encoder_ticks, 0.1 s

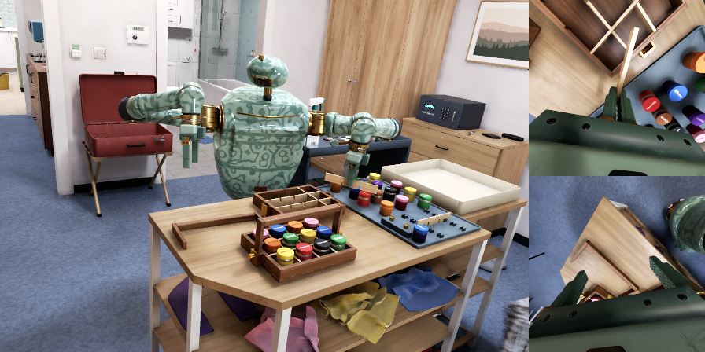R joints 126 70 -87 117 142 -123 19, 471 -330 184, 20 1 -98, -93 31 -19, 110. L joints 114 49 -86 105 144 -123 -28, 505 234 127, -2 -2 -100, -79 62 1, 4. Torso joints 207. Base. Camera 1723 -439 617, -90 26 -35, 24 97 10
3478,2843,1062,3384,3661,648,2265,110,3348,2609,1067,3246,3681,649,1728,4,207,0,0,2048

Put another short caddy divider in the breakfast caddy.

3480,2843,1062,3384,3663,647,2265,110,3346,2526,1070,3276,3677,686,1683,0,207,0,0,2048
